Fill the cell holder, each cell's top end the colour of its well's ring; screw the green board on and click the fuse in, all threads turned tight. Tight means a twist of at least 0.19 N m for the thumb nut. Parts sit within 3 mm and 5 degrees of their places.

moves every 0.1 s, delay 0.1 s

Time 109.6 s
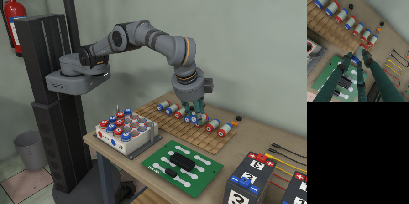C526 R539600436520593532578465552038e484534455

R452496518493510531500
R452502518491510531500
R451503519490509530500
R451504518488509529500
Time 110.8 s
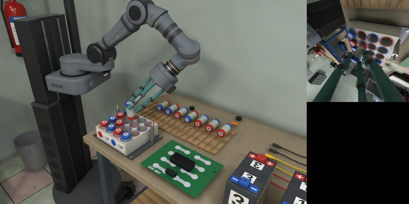C526 R482606455427567491567574501038e495522485

R494508501
hold
hold
hold
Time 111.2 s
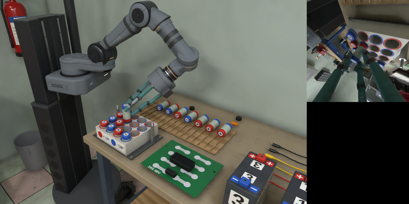C526 R481608455425566490566575499038e496523486

hold
hold
R500502500500500501500
R500504501
R501505500500500501500
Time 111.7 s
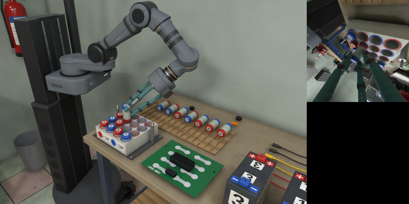C526 R481609455425565490566575499038e496524486

R500505500
R500506500500500499500
R500508500500500497500
R500509501501499492500
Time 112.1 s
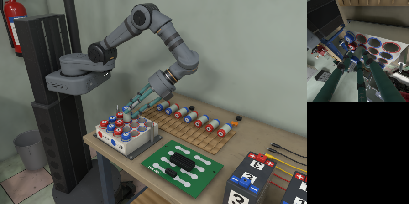C526 R481612455426566490567575499038e497525485

R501508501502499486500
R501506500503499479500
R502506500504499473500
R503506500505499470500
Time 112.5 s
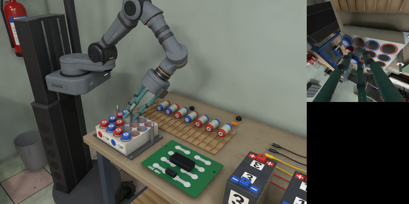C526 R480615456447585492585553503038e485513487

R502506500505499470500
R502506500505500471500
R501506500504500474500
R501504499503500480500
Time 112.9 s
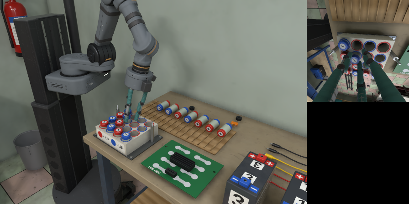C526 R480618456486599498599514506038e465502488

R501503499502500486500
R502502499501500493500
hold
hold
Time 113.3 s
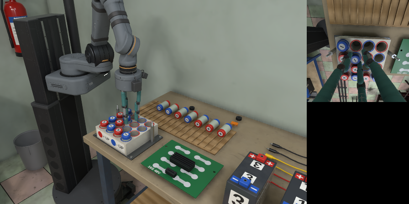C526 R480618455498600500600502506037e459500487

hold
hold
hold
R502500500500498499510
R502500500500497499509
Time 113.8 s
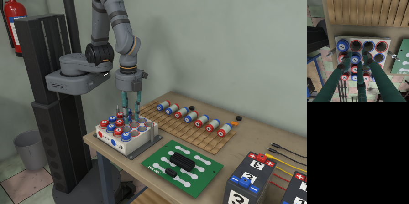C526 R480618455498600499600502507039e460500488

hold
R500499500500499499500
R500494500
R503488501501498499500
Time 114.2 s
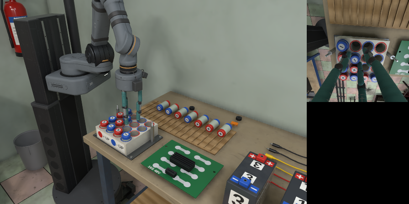C526 R481617455499600499600501509047e459500488

R511479506503495497500
R521474511506492494500
R534481517510487490500
R545491522512482486500
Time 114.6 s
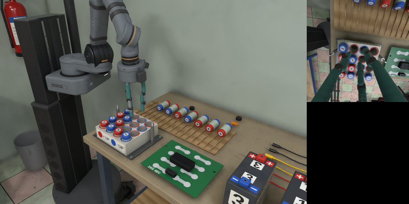C526 R490608460507599508597491522047e456498490

R550497525512479484500
R551499527512479481500
R552502527512480479500
R551507525510481478500
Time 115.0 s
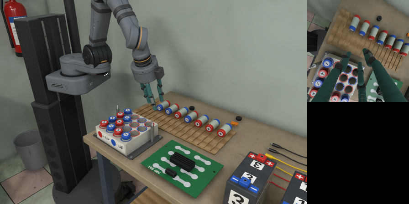C526 R511608471526592530580462546047e462502482

R549516524508482478500
R544523522507485479500
R533524516505490484500
R520522510503494490500
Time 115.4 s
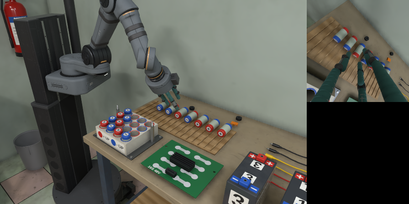C526 R530616480541578547555438556047e474511472

R509515505501497494500
R503508502
hold
hold
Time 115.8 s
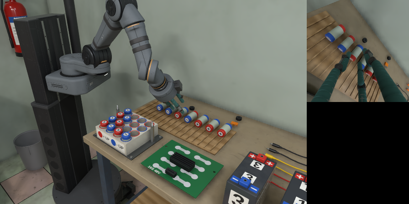C526 R532620482544576549550435557047e477515469

hold
R500502501
R500504501
R501509501
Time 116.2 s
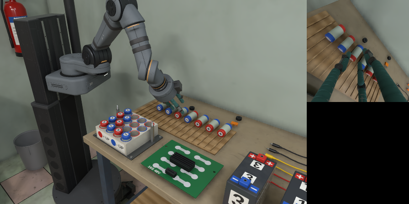C526 R532621482544576548550435557047e478515469

R502513502
R503514502
R502514502500499500500
R501510502
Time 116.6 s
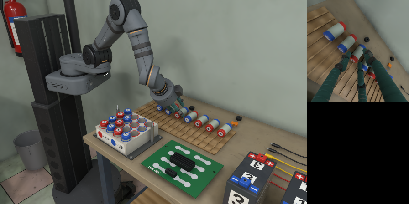C526 R533627483543576549550435557047e481519467

R501505501
hold
R500500500
hold
hold
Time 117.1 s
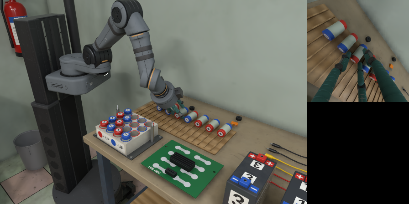C526 R533628483543576549550435557047e482520467

R500501500500500500481
R500502501
hold
hold
hold
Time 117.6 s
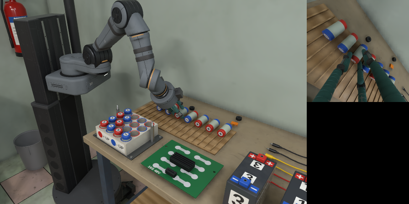C526 R533629483543576549550435557039e482520467

R500500500
R500496500
R499490499499500501500
R497475496497501504500
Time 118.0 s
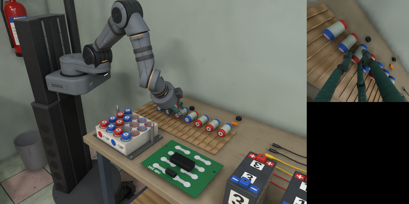C526 R533628483543576549550435557038e481519468

R493460492495501507500
R485449485491500512500
R478447477487500518500
R473457470483501523500
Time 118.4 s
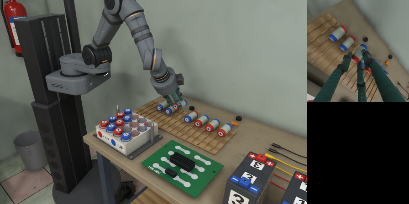C526 R529609478532586539558449563037e470506480

R471472467480502524500
R470487466479503524500
R469498466478503524500
R469503466478502524500
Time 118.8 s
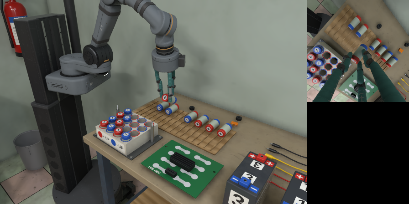C526 R516599464500599511571492570037e472504488

R469504466477502524500
R468504465476502524500
R468504465476502523500
R468505466477501522500
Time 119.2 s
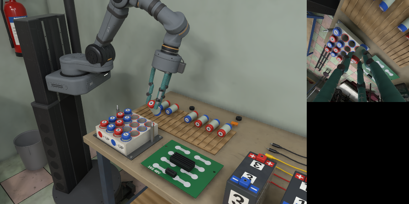C526 R502601450466592479568539562037e482508491

R469506468478501520500
R476509474482500516500
R483513482487500511500
R491512490492500506500
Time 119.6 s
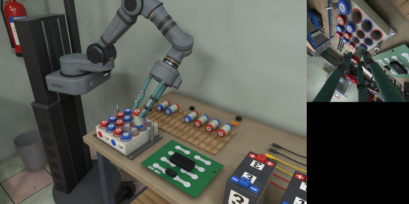C526 R491604437444570456554571545037e492516490

R496508496497500503500
hold
R499501500
hold
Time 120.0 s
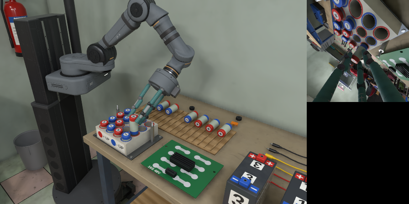C526 R489607436442566453552575541037e494518489

hold
R500501500
R500503501501500499500
R500504501
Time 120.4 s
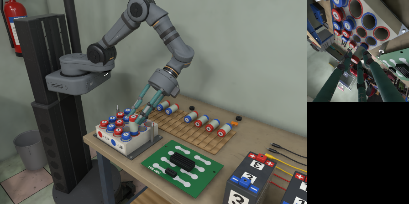C526 R489608436442566453552575541037e494518489

R499505500
R500507500500500499500
R500509500501500498500
R500508500505500494500
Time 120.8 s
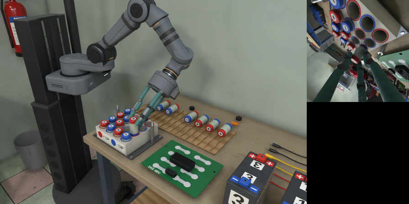C526 R489611436443568454553574542037e494519488

R500507500509500489500
R500507501513500484500
R501507502516500480500
R502507502518500478500
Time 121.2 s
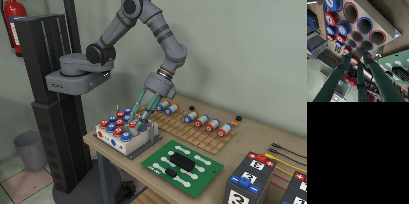C526 R489614436456583464565556552038e483511484

R501507501519500477500
R500506500518500478500
R501505500517501480500
R501505500513501485500
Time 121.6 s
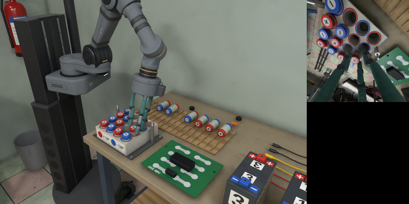C526 R489617435486598487576519562038e467506475

R501504501509500489500
hold
R501501502
hold
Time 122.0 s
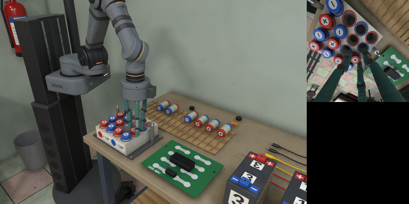C526 R488618435499600498578503563037e462505471

hold
R501500501501500499500
hold
hold
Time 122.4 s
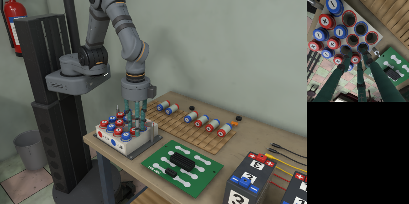C526 R488618435499600498578502563037e462505471

R501500501501499500510
R501500501501497500509
hold
R500499500
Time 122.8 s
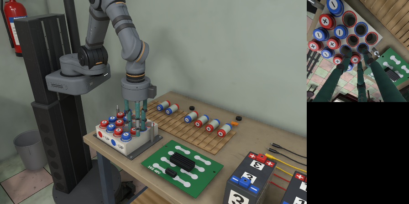C526 R489618435499600498576502565046e462505471

R500495501
R501489503500500499500
R504479511502499497500
R507474521505499496500
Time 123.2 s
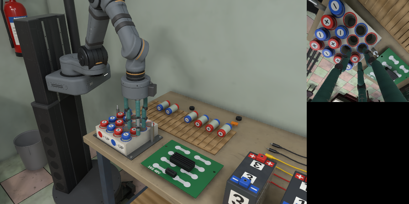C526 R489615436500600499576501565046e460503474

R511480534509498493500
R516490545511497490500
R519496551513497489500
R519498553514496488500
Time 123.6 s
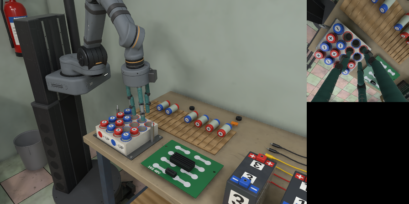C526 R495607452512599512573483567046e455500480

R519499553514496487500
R519500553513497487500
R519504554513497487500
R519509554513497487500
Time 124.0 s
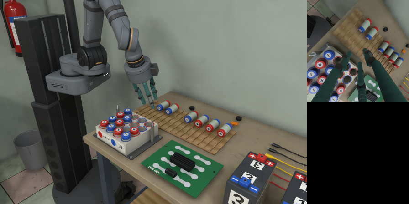C526 R503607475528591531564458565046e454499483

R518517551512497488500
R516523545511497489500
R511524532508498492500
R506521519504500495500
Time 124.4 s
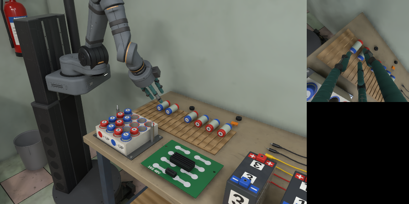C526 R510615496541579547552438559046e465504477

R502514510502500498500
R500507504
hold
R500501500
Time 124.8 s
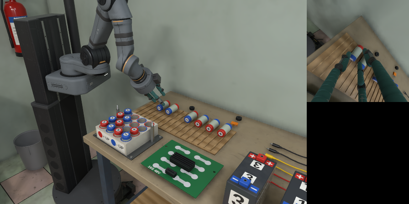C526 R512620500543576549550435557046e469507475

hold
hold
R500501500
R501503501
R502508502
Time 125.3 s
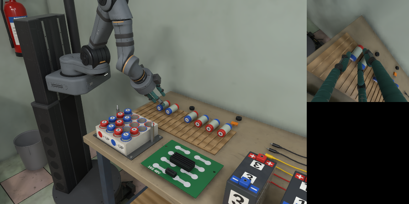C526 R512621500543576549550435557046e470508474

R502513502
R502515502
R502514502
R501510502
